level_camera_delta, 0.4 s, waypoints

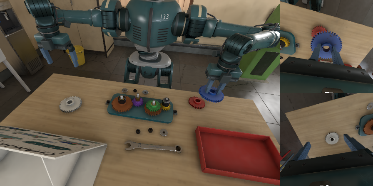R -324 320 514, 0 100 0, 99 0 -15, 110. L 331 396 435, 0 100 0, 99 0 -17, 35. Base. Camera 502, 2 69 72, 100 -3 0

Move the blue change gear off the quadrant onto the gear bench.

R500500501 L578514500500500499490 B500500500
